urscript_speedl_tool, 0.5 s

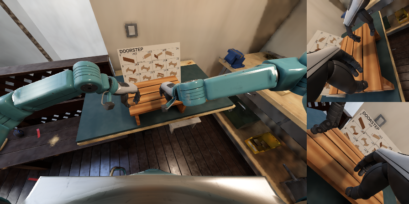R 58 394 335, -4 99 17, -34 -17 93, 42, tips 15 18 125, 21 76 126, 4 74 126. L -99 378 294, 0 100 0, -72 0 -70, 22, tips 15 -28 124, 21 -65 125, 4 -65 125. Base. Head 0 52. Camera 580, 0 78 62, 100 0 0

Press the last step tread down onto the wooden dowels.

speedl(in_tool([-0.201, -0.010, -0.002, 0.27, 0.06, -0.35]), a=5) # right
rq_move(192) # right
set_thumb([0.000, 0.015, -0.001]) # right
set_index([0.000, -0.017, -0.001]) # right
set_middle([0.000, -0.008, 0.000]) # right
speedl(in_tool([0.012, -0.004, 0.012, 0.01, 0.00, -0.79]), a=5) # left
rq_move(197) # left
set_thumb([0.000, 0.000, 0.000]) # left
set_index([0.000, 0.000, 0.000]) # left
set_middle([0.000, 0.000, 0.000]) # left
set_base([0.000, 0.000, 0.000])
set_head([0.00, 0.00])
